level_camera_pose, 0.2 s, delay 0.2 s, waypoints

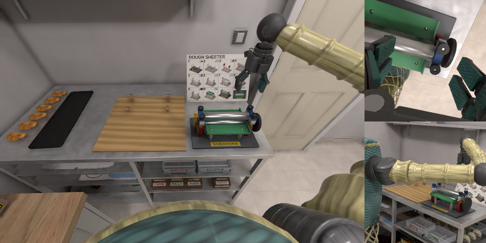R 297 364 569, 0 100 0, 100 0 2, 90. Base. Head -19 45. Camera 1493, 0 71 70, 100 0 0
R574591392500600500600500502090 B500500500 E500500

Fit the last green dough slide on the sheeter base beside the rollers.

done
